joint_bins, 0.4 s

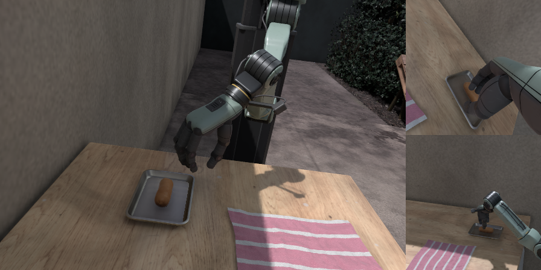R joints 20 40 89 -30 -98 34, 695 -316 115, 2 -7 -100, 39 -92 7, 31, tips 20 31 148, 27 80 150, 5 82 150, -16 82 145. Torso joints 485. Camera 1307 -394 480, -90 11 -43, 6 99 11

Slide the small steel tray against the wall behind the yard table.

121 134 91 97 127 191 72 128 129 128 128 128 128 128 128 128 128 128 128 128
